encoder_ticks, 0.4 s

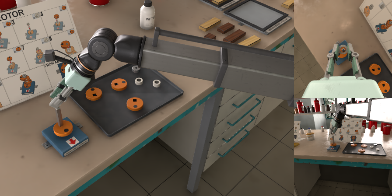R joints 52 96 178 178 13 -58 159, 668 -723 1064, 52 -36 -77, -57 -82 0, 25. Torso joints 669. Base. Camera 994 -50 1746, -53 -50 -69, -72 70 4
2641,3137,178,178,2194,1384,3862,25,669,0,0,2048

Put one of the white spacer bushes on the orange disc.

2640,3095,176,176,2196,1427,3858,15,669,0,0,2048
